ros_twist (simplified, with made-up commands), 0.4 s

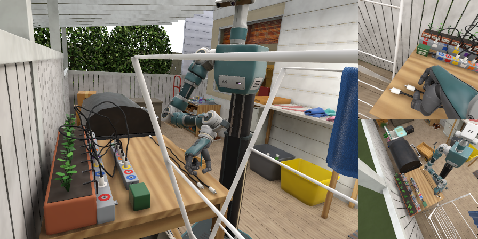R 437 101 34, 18 40 -90, 90 -43 -1, 10, tips 18 29 106, 18 65 107, 6 43 74, -10 41 66, -21 39 60. Base. Camera 1053 484 421, -76 -61 -25, -64 77 6

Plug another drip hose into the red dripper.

twist: {linear: {x: 0.021, y: 0.019, z: -0.040}, angular: {x: 0.00, y: 0.00, z: 0.01}}
gripper: {position: 0.010}
thumb: {thumb_x: 0.000, thumb_y: 0.000, thumb_z: 0.000}
index: {index_x: 0.000, index_y: 0.000, index_z: 0.000}
middle: {middle_x: 0.000, middle_y: 0.000, middle_z: 0.000}
ring: {ring_x: 0.000, ring_y: 0.000, ring_z: 0.000}
little: {little_x: 0.000, little_y: 0.000, little_z: 0.000}
cmd_vel: {linear: {x: 0.000, y: 0.000}, angular: {z: 0.000}}
